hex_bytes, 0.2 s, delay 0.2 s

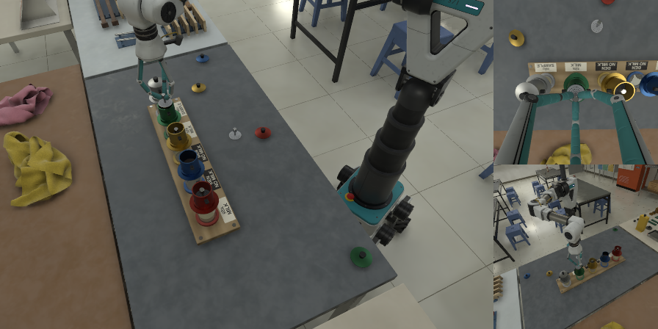R -271 668 811, 0 100 0, -13 0 -99, 10, tips 0 -12 198, 10 5 198, -10 5 198. Base. Camera 860, -1 78 62, 100 2 0

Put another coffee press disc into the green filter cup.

7FF80088F800800800FFF800800800800800800800800800800800800
